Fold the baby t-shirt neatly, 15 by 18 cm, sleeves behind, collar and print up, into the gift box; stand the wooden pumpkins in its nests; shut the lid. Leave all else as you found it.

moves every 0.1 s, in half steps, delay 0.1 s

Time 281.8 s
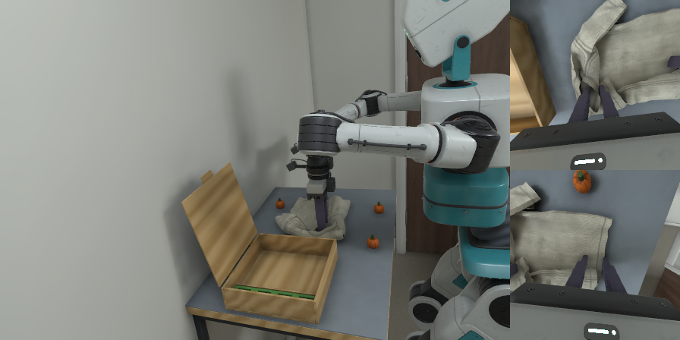C520 R542650555500600499536501593036e601576602 L533648504500600500535500594021e526552434

L500500500500500500495
hold
hold
hold
L500500500500500500493
hold
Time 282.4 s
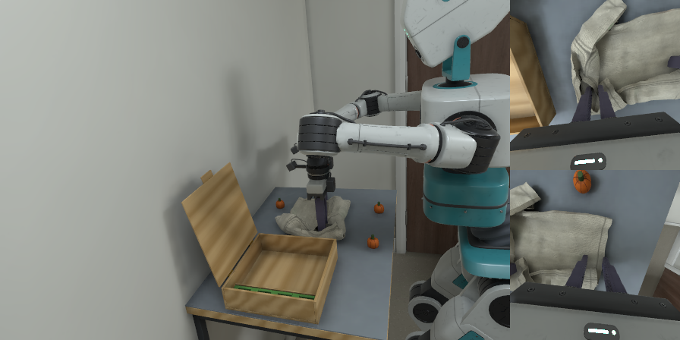C520 R542650555500600499536501593036e601576602 L533648504500600500535500594016e526552434

hold
hold
L500500500500500500495
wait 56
R500502500
R500506500
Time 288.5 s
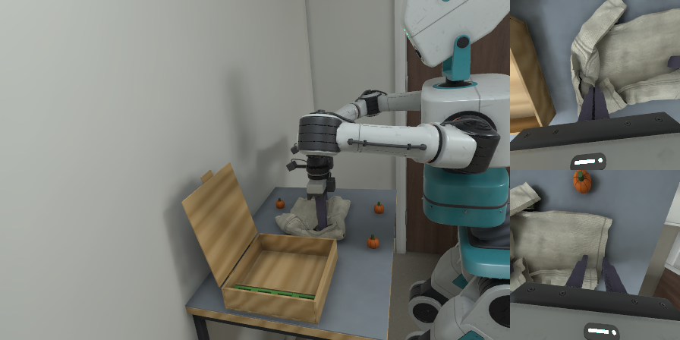C520 R542650555500600499536501593036e601576602 L533648504500600500535500594002e526552434

R500506500
R500504500
R500504500
R500502500500500500497
R499502498
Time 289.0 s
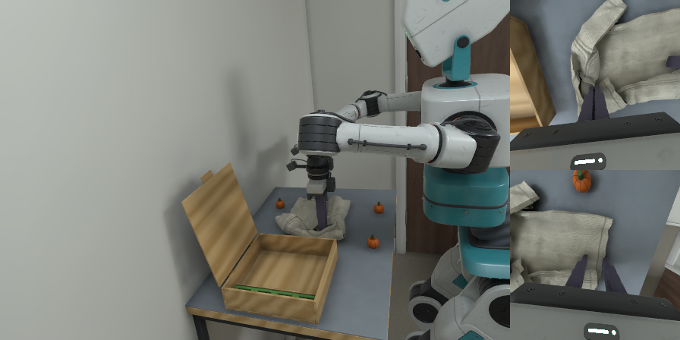C520 R542651555500600499536501593036e601577602 L533648504500600500535500594002e526552434

R499504498500500500491
R499504498
R499504498502500499496
hold
R501506497500500500495
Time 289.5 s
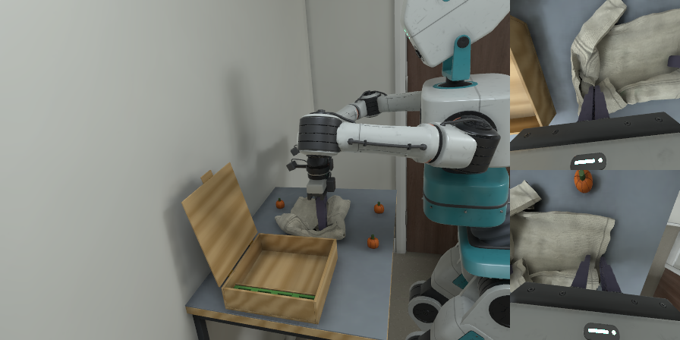C520 R541651554500600500536500593023e600577601 L533648504500600500535500594002e526552434

R500504496
R499504498500500500495
R499506496
R499506498499500498496
R499504498
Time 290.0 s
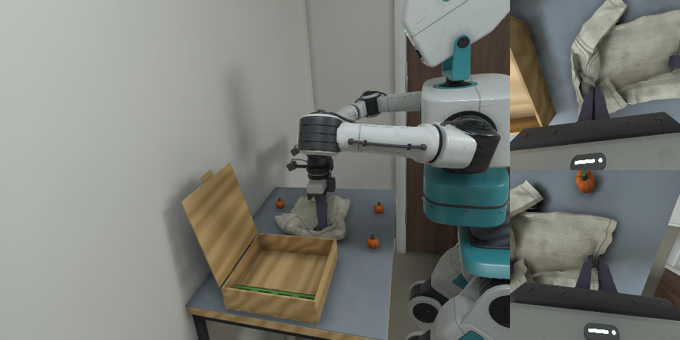C520 R541651553500600500536501593010e600577601 L533648503500600500535500594002e526552434

R499504498500500500497
R499506496
hold
R500504496
hold
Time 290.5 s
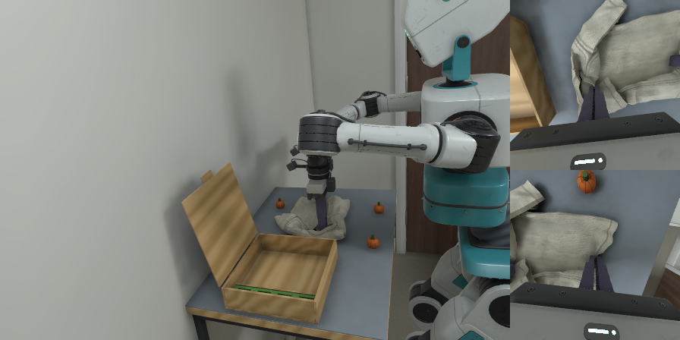C520 R541651553500600500536501593006e599577600 L533648504500600500535500594002e526552434

R499506498
hold
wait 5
R501502502 L499486498500502500500
R501498502502500499500 L499474498502502499500
R501494504 L497470499
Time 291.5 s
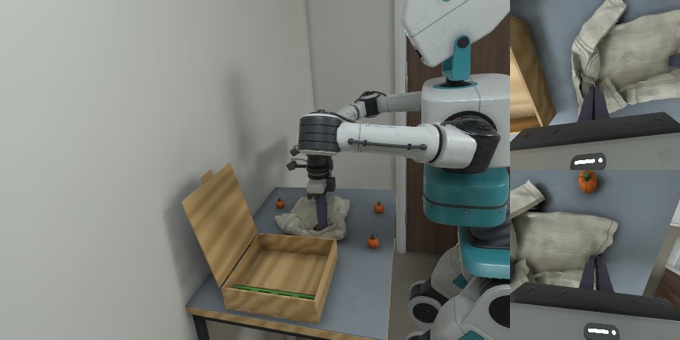C520 R541651553500600499536501593005e599577600 L533646503500600500536500593002e527552434

R501494504500500500495 L499472496502500499500
R503496507 L499474496504500499500
R503498509498500501500 L497474497
R503498509496500501500 L499478496501500497500
R505500513496500501500 L499482496503500497500
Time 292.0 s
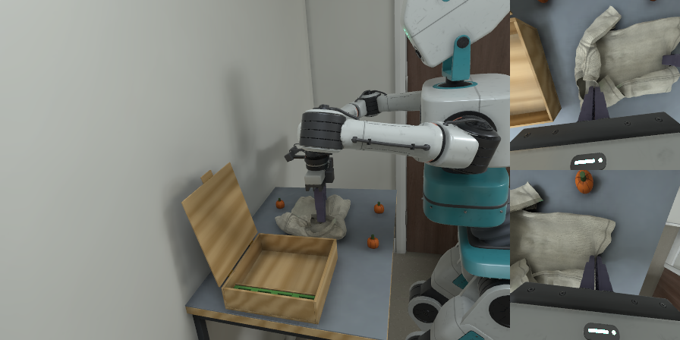C520 R542650554500600500536500593004e600576601 L532639503500600503536497593002e527549429

R504500516494500502500 L497484497504500499500
R504500516494500502500 L499486496504500499500
R504500516494500502500 L499490496
R503500514 L497496497504500499500
R504500511496500501500 L497500497504500499500
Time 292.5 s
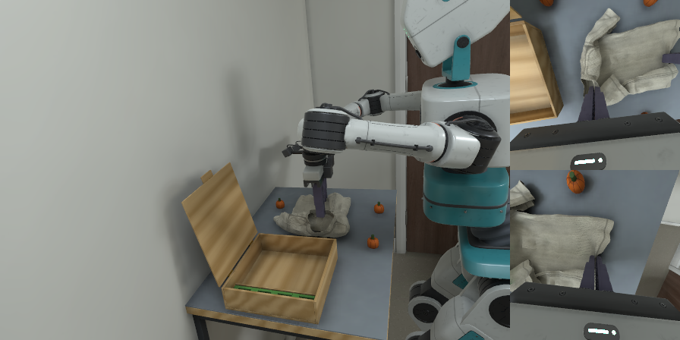C520 R543650558498600495536506593004e605577605 L532634501502600505536494593002e528548425

R504500511496500501500 L498502494504500499500
R505500513496500501500 L497502493504500499500
R504500511496500501500 L497502493504500499500
R502500512496500501500 L495504493506500498500
R502500512496500501500 L495506491506500498500
